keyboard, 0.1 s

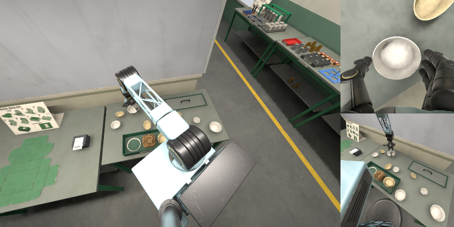R -413 1129 790, -1 100 1, -79 -2 61, 136, tips 0 -81 176, 30 77 178, 0 79 179, -30 77 179. Base. Camera 1184, 0 85 53, 100 0 0

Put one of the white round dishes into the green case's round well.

> x5 thumb 0 2 -1 index 0 -2 -1 middle 0 -1 -1 ring 0 -1 -1
